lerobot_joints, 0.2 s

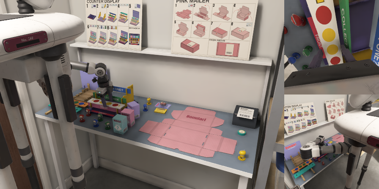R joints -70 98 104 127 100 70 31, 650 55 79, 16 0 -99, 99 1 16, 59. Torso joints 677. Base. Camera -439 -775 737, 80 43 -41, 46 -89 -4
{"j1.pos": -70.1, "j2.pos": 97.6, "j3.pos": 103.7, "j4.pos": 127.3, "j5.pos": 100.3, "j6.pos": 69.7, "j7.pos": 30.6, "grip.pos": 54, "t1.pos": 677.4, "forward.pos": 0.0, "left.pos": 0.0, "turn_left.pos": 0.0}

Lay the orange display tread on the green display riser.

{"j1.pos": -71.9, "j2.pos": 99.0, "j3.pos": 101.8, "j4.pos": 129.0, "j5.pos": 98.3, "j6.pos": 70.3, "j7.pos": 31.0, "grip.pos": 54, "t1.pos": 677.3, "forward.pos": 0.1, "left.pos": 0.0, "turn_left.pos": 0.0}
